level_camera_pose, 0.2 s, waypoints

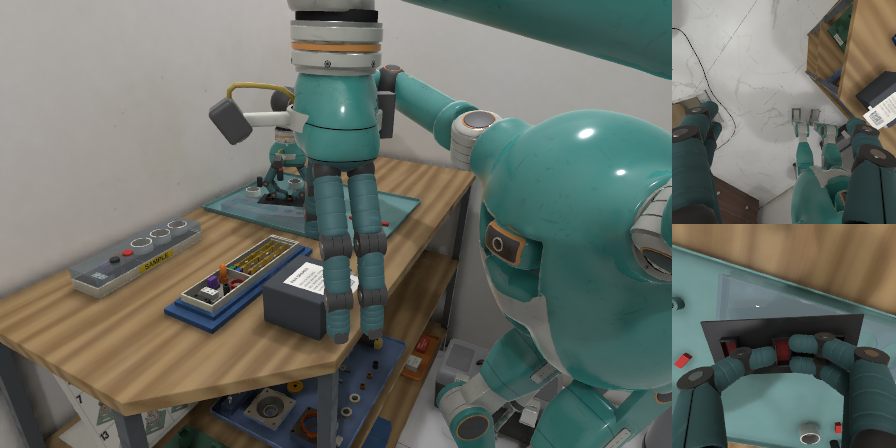R -108 398 1000, 1 100 0, -99 1 15, 11, tips 0 -16 130, 12 12 131, -12 12 131. L 0 174 300, 0 100 0, -23 0 97, 126, tips 0 75 145, 12 -74 147, -12 -74 147. Base. Camera 462, 1 42 91, 100 -3 0
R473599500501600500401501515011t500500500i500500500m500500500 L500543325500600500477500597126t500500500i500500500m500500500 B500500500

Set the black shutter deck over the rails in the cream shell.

R471598487501600499401501485000t500510494i500492496m500492496
